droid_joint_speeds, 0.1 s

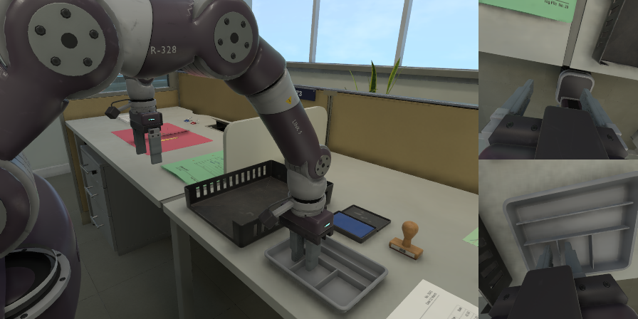R joints 3 38 38 67 1 32 -4, 529 -208 769, 8 1 -100, 1 -100 -1, 27. L joints 12 16 19 108 0 36 -12, 407 262 896, 0 0 -100, 0 -100 0, 94. Torso joints 636. Camera 101 -525 1178, 59 73 -35, 78 -63 0

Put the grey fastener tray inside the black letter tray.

[0.00, 0.01, -0.01, -0.01, 0.00, 0.02, 0.01, 1.00, 0.00, 0.00, 0.00, 0.00, 0.00, 0.00, 0.00, 0.00, 0.000]
